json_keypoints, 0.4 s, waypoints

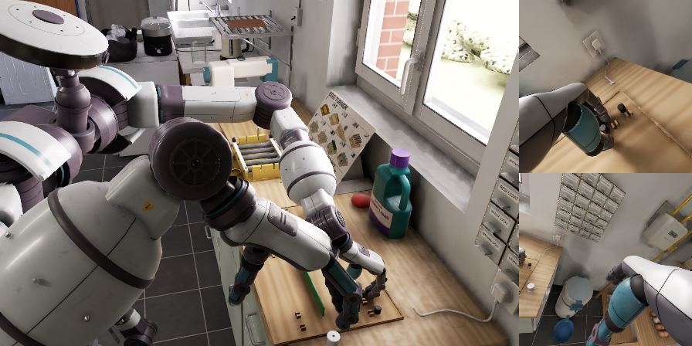R 621 -423 479, 0 0 -100, 100 0 0, 119, tips 21 -14 152, 30 130 154, 6 130 155. L 794 49 29, 1 0 -100, -97 -24 0, 29, tips 21 -34 153, 30 -82 155, 5 -83 155. Base. Camera 644 -823 922, -14 84 -52, 99 17 1
{"right": {"points": [621.6, -423.6, 598.8, 551.9, -423.3, 478.9, 690.9, -423.2, 478.7], "thumb": [21.3, -13.5, 151.9], "index": [29.9, 129.6, 153.6], "middle": [5.8, 130.3, 154.5]}, "left": {"points": [792.8, 49.2, 148.5, 769.9, 42.8, 28.4, 817.2, 54.5, 28.6], "thumb": [21.0, -33.6, 152.9], "index": [30.1, -82.3, 154.7], "middle": [5.4, -83.2, 154.7]}, "base": [0.0, 0.0, 0.000]}

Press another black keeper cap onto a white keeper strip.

{"right": {"points": [621.9, -423.6, 598.6, 552.3, -423.3, 478.7, 691.3, -423.2, 478.4], "thumb": [21.3, -13.4, 152.0], "index": [30.0, 129.5, 153.6], "middle": [5.7, 130.2, 154.5]}, "left": {"points": [792.6, 49.4, 149.5, 774.5, 44.9, 29.5, 811.0, 54.1, 29.5], "thumb": [21.0, -38.6, 152.9], "index": [30.1, -76.2, 154.7], "middle": [5.5, -76.0, 154.8]}, "base": [0.0, -0.1, 0.000]}
